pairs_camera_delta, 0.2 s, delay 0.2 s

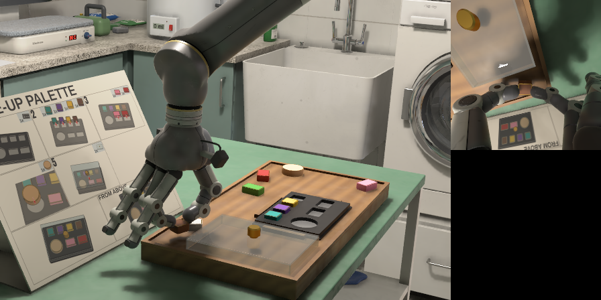R -80 124 1276, -6 96 27, -76 13 -64, 18, tips 0 -23 158, 30 114 165, 0 18 160, -30 117 164. Camera 548, 4 -96 -29

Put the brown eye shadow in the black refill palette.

position x=+60 y=-34 z=+45 rotation rx=-0.9 ry=+13.1 rz=+3.9 grip=-15 thumb thumb_x=+0 thumb_y=+3 thumb_z=+0 index index_x=+0 index_y=-2 index_z=+2 middle middle_x=+0 middle_y=-3 middle_z=-1 ring ring_x=+0 ring_y=-2 ring_z=+2
